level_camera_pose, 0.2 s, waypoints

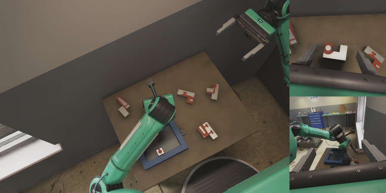R 220 645 441, -80 7 -59, -60 -8 80, 110. L -41 881 358, -11 82 56, 98 0 19, 92. Camera 981, -10 92 38, 99 10 0
R555661360420507441440492580110 L490720340489582556598500519092

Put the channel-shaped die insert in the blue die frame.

L489724340
